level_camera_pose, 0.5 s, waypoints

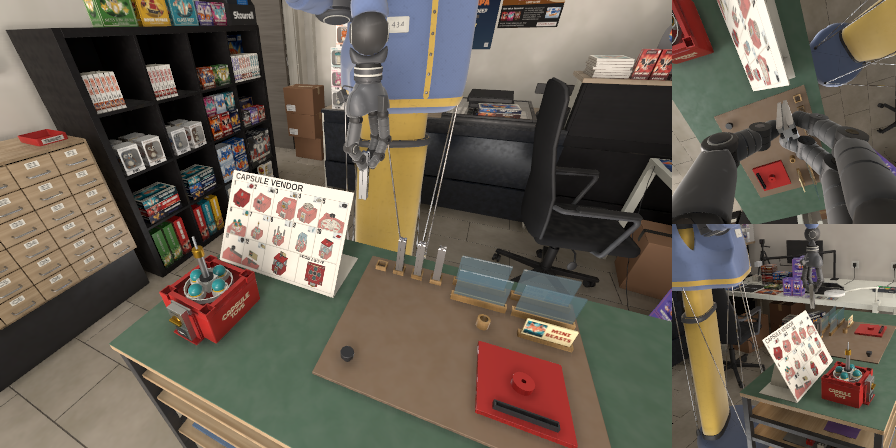R 68 277 703, 1 100 0, 72 -1 69, 4, tips 0 -14 176, 15 19 178, -15 5 174. Base. Camera 650, -1 55 84, 100 2 0
R517569426501600500572499569004t500500500i500500500m500500500 B500500500

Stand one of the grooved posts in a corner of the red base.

R483567415501600501574499568000t500507497i500486495m500502501
